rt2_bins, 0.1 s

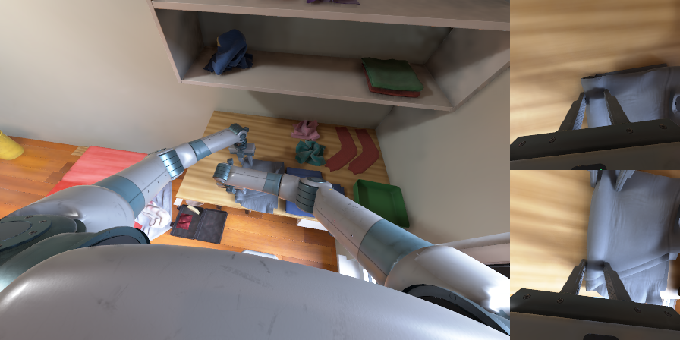R 480 159 818, 18 -13 -98, -2 -99 13, 42. L 663 157 817, 5 -12 -99, -1 -99 12, 42. Base. Head 10 58. Camera 122 14 1642, 52 9 -85, 17 -98 0

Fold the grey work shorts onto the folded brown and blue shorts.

0 128 127 128 128 128 128 178 128 127 128 127 128 128 177 128 128 128 128 128
